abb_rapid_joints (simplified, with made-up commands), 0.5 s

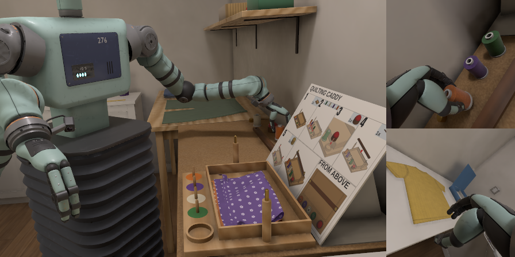R joints 2 22 8 140 42 -109 57, 401 -333 195, 25 -8 -97, 93 -26 26, 45, tips 13 10 105, 18 68 105, 3 68 105. L joints 0 44 18 88 57 -72 29, 413 574 58, 0 0 -100, -92 -39 0, 28, tips 13 -18 105, 18 -58 106, 3 -59 105. Torso joints 310. Base. Camera 793 -541 424, -56 78 -29, 82 57 -7
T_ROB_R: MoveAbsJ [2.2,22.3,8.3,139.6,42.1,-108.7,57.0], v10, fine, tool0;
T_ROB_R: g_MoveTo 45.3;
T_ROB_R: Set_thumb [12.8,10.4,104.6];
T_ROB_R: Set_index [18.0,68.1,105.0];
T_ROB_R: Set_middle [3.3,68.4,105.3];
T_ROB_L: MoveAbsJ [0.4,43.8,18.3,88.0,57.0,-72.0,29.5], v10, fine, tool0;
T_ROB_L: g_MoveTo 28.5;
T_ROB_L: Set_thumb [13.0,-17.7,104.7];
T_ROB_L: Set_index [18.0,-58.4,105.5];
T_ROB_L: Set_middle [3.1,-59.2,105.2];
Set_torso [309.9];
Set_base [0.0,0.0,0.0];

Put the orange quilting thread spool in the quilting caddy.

T_ROB_R: Set_thumb [13.1,10.4,104.5];
T_ROB_R: Set_middle [3.3,68.1,105.4];
T_ROB_L: MoveAbsJ [-7.9,44.2,15.3,109.5,66.8,-78.8,27.0], v300, fine, tool0;
T_ROB_L: g_MoveTo 13.2;
T_ROB_L: Set_thumb [12.9,-31.8,101.7];
T_ROB_L: Set_index [17.4,-50.8,103.5];
T_ROB_L: Set_middle [4.1,-54.2,104.2];
Set_base [0.0,0.1,0.0];
